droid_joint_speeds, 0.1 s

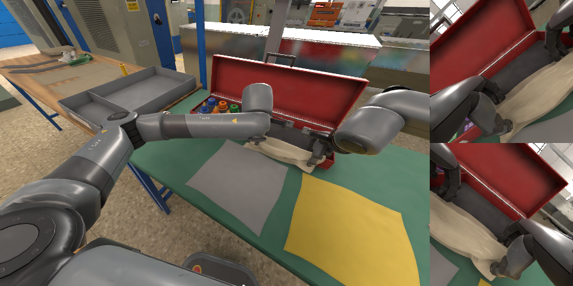R joints 87 92 -81 123 -111 70 -106, 505 -222 39, -1 1 -100, 96 -29 -1, 44, tips 17 17 124, 26 77 125, 6 77 125, -13 40 67. L joints 70 39 -63 113 47 -83 69, 559 -48 41, -1 -1 -100, -96 27 1, 44, tips 17 -17 123, 26 -77 125, 6 -77 125, -13 -40 67. Torso joints 461. Base. Head 14 46. Camera 129 20 418, 68 17 -72, 25 -97 0

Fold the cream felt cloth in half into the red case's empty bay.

[-0.02, 0.01, -0.01, 0.01, -0.02, -0.02, 0.02, 0.54, 0.000, 0.000, 0.000, 0.000, 0.000, 0.000, 0.000, 0.000, 0.000, 0.000, 0.000, 0.000, -0.01, -0.01, -0.01, -0.01, -0.01, 0.01, 0.00, 0.54, 0.000, 0.000, 0.000, 0.000, 0.000, 0.000, 0.000, 0.000, 0.000, 0.000, 0.000, 0.000, 0.000, 0.000, 0.000, 0.00, 0.00, 0.00]
